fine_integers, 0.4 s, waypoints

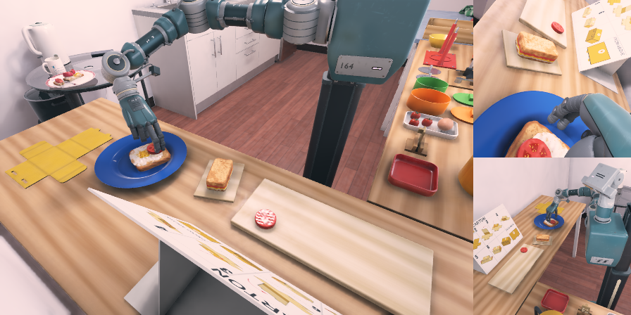R 365 -532 63, 1 1 -100, 55 84 1, 75, tips 15 2 124, 24 92 125, 6 92 125, -9 41 66, -21 39 60. Base. Camera 859 -97 498, -73 -25 -64, -31 95 -2
36534,-53208,6310,8966,30008,136,7541,1477,152,12424,2416,9172,12523,625,9214,12506,-947,4066,6565,-2117,3901,5976,0,0,0

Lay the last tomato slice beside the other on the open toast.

39316,-45941,11057,5074,30900,165,7510,1482,150,12425,2412,9198,12520,617,9155,12525,-953,4071,6515,-2063,3907,5926,0,10,0
